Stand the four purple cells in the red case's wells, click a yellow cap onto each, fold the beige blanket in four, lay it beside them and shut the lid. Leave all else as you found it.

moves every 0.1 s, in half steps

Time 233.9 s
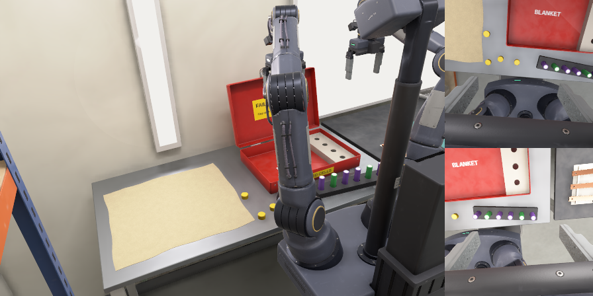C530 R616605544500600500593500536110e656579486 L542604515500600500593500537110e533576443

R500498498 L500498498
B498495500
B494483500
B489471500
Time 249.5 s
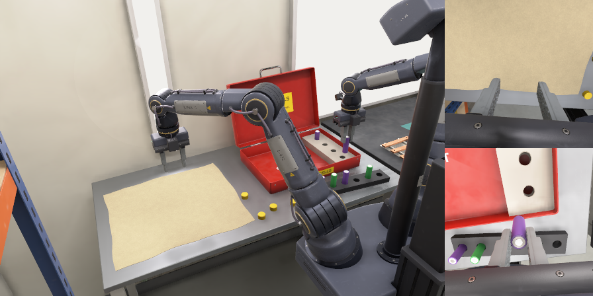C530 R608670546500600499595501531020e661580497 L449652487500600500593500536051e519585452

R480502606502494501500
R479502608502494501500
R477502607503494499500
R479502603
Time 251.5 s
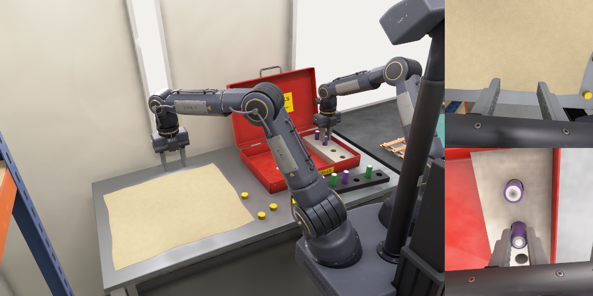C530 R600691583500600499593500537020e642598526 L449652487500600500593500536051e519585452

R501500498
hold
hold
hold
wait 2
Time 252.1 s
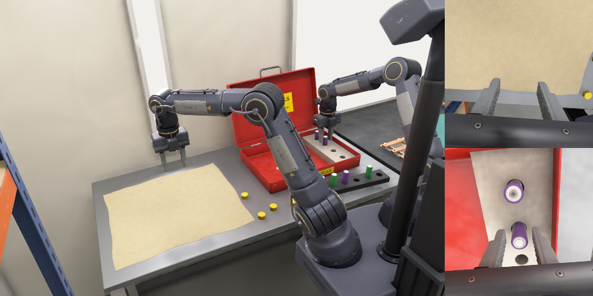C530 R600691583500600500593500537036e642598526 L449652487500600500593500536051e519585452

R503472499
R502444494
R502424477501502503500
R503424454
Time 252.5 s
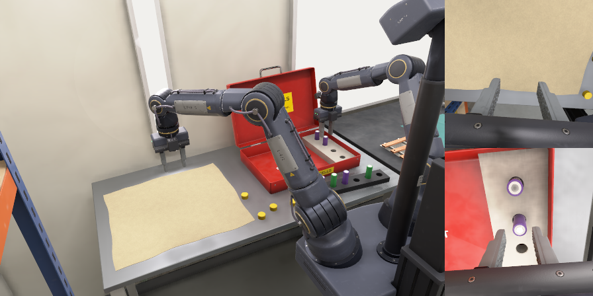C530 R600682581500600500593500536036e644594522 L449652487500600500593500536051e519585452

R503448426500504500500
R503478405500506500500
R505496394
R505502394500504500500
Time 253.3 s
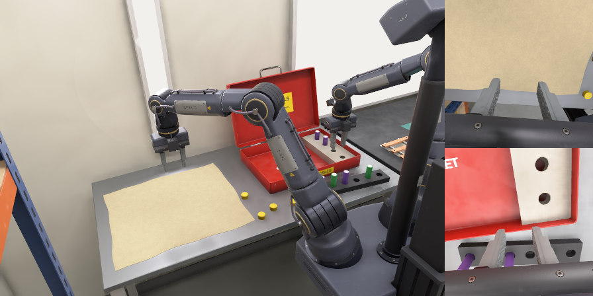C530 R601676541500600501595500530036e656580499 L449652487500600500593500536051e519585452

R505504394499506502500
R505504394
R504502413498504499500
R504502431
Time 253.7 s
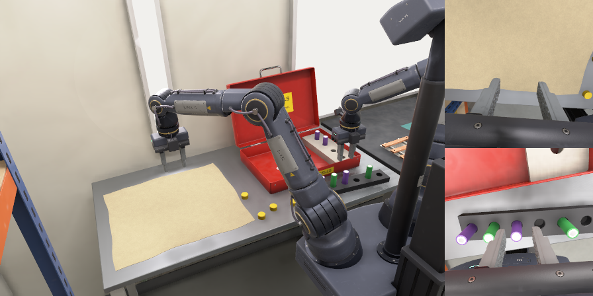C530 R602677520499600501596500527036e663578490 L449652487500600500593500536051e519585452

R502502462
R501500486
hold
hold
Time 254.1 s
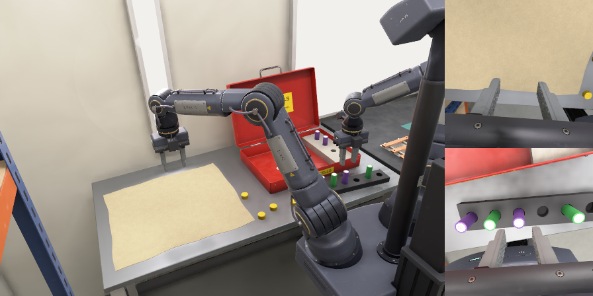C530 R602677515500600500596500526036e664578489 L449652487500600500593500536051e519585452

R502516501
R502534501
R502552501
R502560501
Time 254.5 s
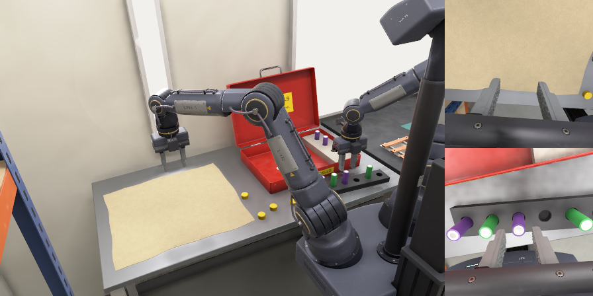C530 R602685516500600500597500526036e660579492 L449652487500600500593500536051e519585452

R501552498
R501534498499500502464
R501516498
R503506499
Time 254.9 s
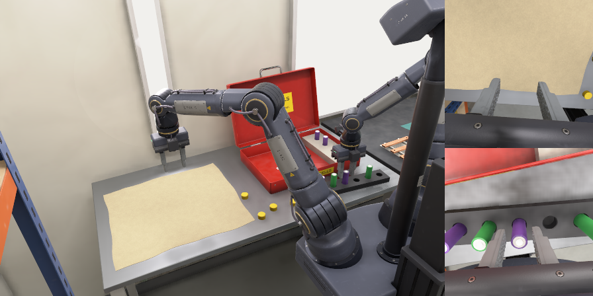C530 R602692516499600499596501526036e655579496 L449652487500600500593500536051e519585452

R503502499
hold
hold
hold
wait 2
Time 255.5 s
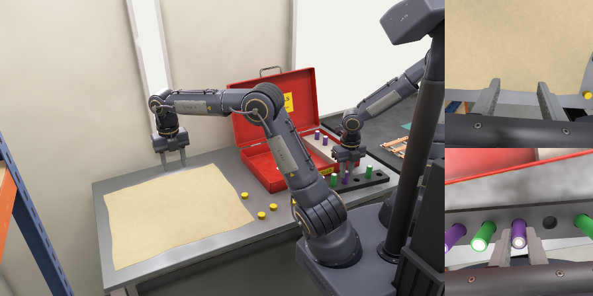C530 R602692516499600500596501526020e655579496 L449652487500600500593500536051e519585452

R503472499
R502442501
R502416507
R505406521
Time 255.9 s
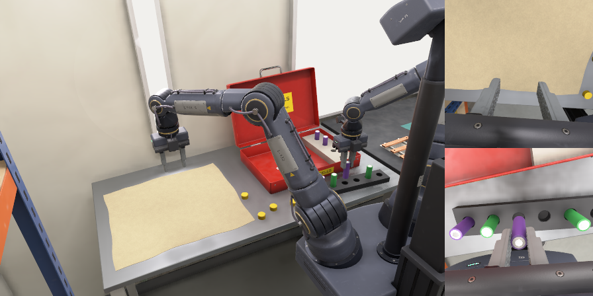C530 R602679517499600500597501526020e661579491 L449652487500600500593500536051e519585452

R506422552501498498500
R507448580501496498500
R510476601500494500500
R510494605500492500500
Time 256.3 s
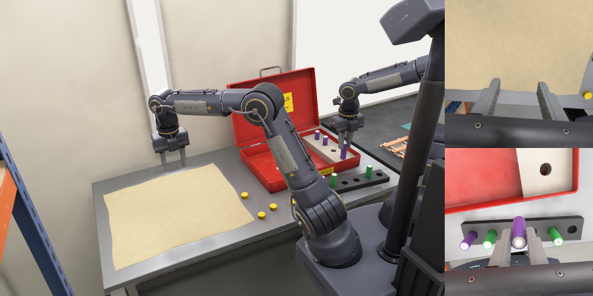C530 R603670534500600499596501529020e662579492 L449652487500600500593500536051e519585453

R510502607503492499500
R510504607503494499500
R511504608502494501500
R511502603502494501500
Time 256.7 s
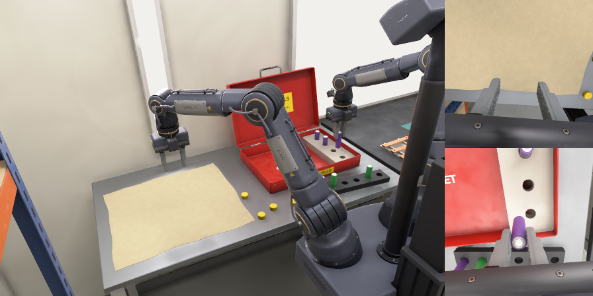C530 R605671557500600500594500534020e656582503 L449652487500600500593500536051e519585452

R509502587502494501500
R507502569
R505500536
hold
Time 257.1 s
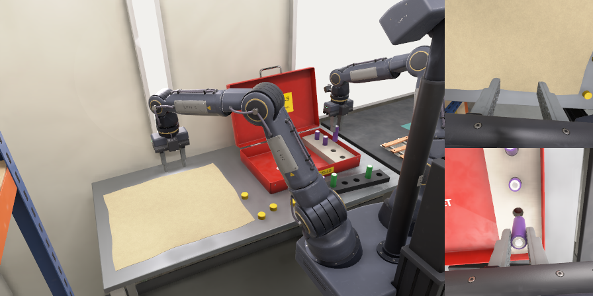C530 R606671569500600500593500536020e652586510 L449652487500600500593500536051e519585452

R501498498
hold
hold
hold
R501524498500498500500
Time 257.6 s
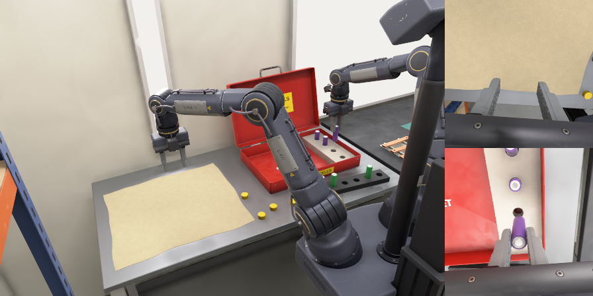C530 R606671569500600500593500536020e652586510 L449652487500600500593500536051e519585452

R498548499
R500556500
R500550500
R501544498
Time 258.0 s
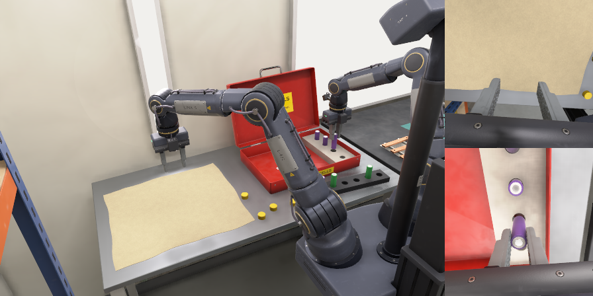C530 R605682569500600500593500537020e649588514 L449652487500600500593500536051e519585452

R503538499
R503534499
R503530499500500500516
R503520499
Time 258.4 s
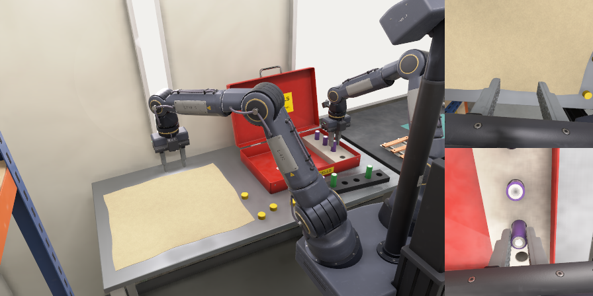C530 R605690569500600500593500537020e648590517 L449652487500600500593500536051e519585452

R503510499
hold
hold
hold
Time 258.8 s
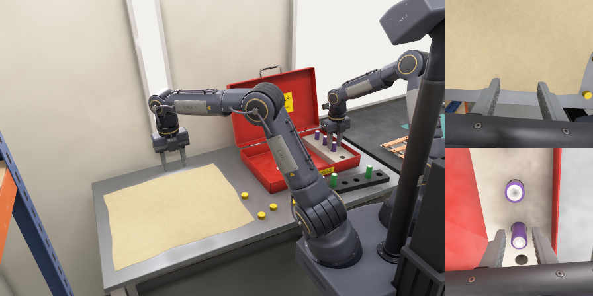C530 R606691569500600500593500537036e647590517 L449652487500600500593500536051e519585452

hold
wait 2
R501472498
R500446496
R493426480
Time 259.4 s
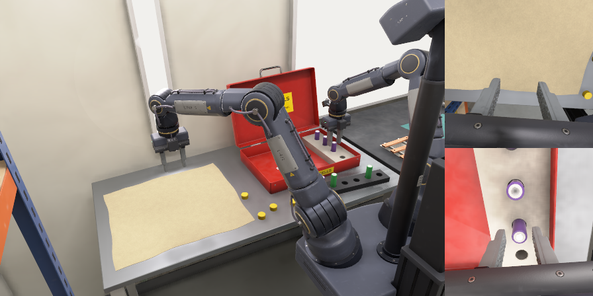C530 R605686569500600500593500537036e649589515 L449652487500600500593500536051e519585452

R484424459500502500500
R471446433500504500500
R461476414500506500500
R457496406500506500500
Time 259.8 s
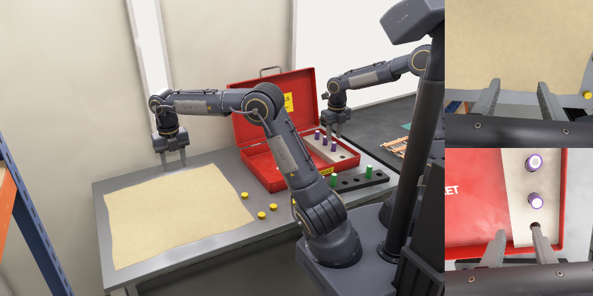C530 R600675556500600501594500535036e651584506 L449652487500600500593500536051e519585452

R457502406
R458502404498504499500
R459504407498506499500
R458504404500506500500
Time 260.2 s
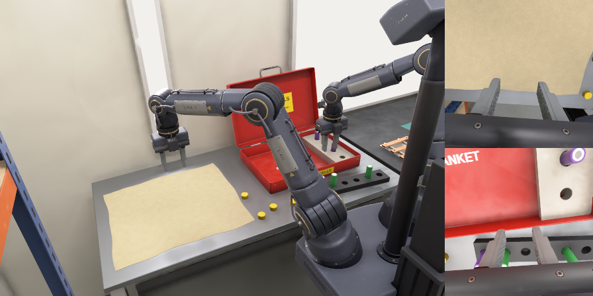C530 R590676537501600500595499531036e649581500 L449652487500600500593500536051e519585452

R458504404499504502500
R458502404499504502500e485496488
R459502407500506500500
R467502420
